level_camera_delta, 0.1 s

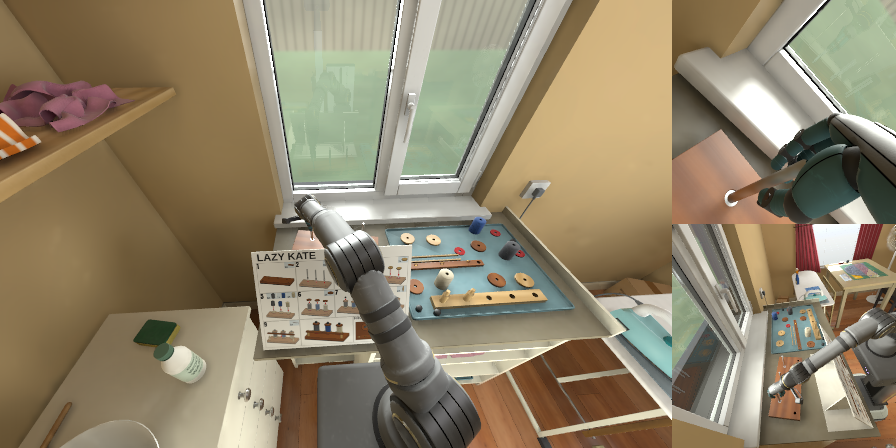R -96 610 620, 1 100 2, -1 -2 100, 18, tips 13 25 104, 18 56 105, 3 54 104. Base. Camera 716, 0 69 72, 100 0 0

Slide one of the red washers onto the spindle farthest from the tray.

R500500500500500500503t500498500i500500500m500502501
